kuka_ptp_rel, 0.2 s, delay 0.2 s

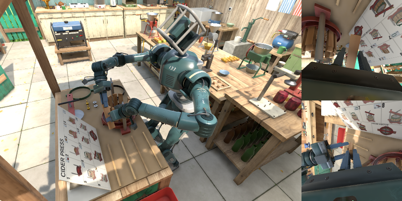R joints 87 12 -69 71 -82 68 33, 551 99 283, 10 69 -72, 43 -68 -59, 9. L joints 100 58 -97 105 -77 47 146, 535 165 235, 41 -55 -73, 91 30 28, 39. Torso joints 381. Base. Camera 621 760 846, -36 -68 -64, -90 43 5

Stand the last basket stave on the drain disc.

R: PTP_REL {A1 3.34, A2 4.07, A3 -0.92, A4 5.41, A5 -8.70, A6 -3.91, A7 4.14}
R: GRIP(0.0)
L: PTP_REL {A1 0.98, A2 0.59, A3 1.63, A4 1.30, A5 -0.99, A6 5.69, A7 -19.98}
L: GRIP(37.8)
